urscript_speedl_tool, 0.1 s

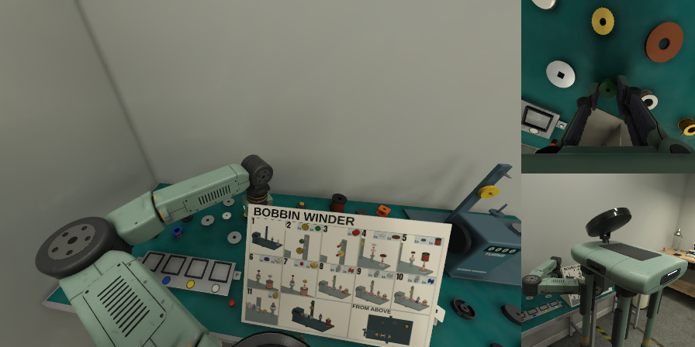R -10 513 388, 0 100 0, 92 -1 39, 28. Base. Camera 555, 0 58 81, 100 0 0

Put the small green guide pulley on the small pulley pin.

speedl(in_tool([-0.024, 0.096, -0.166, 0.06, 0.18, 0.00]), a=5)
rq_move(212)
set_base([0.000, 0.000, 0.00])
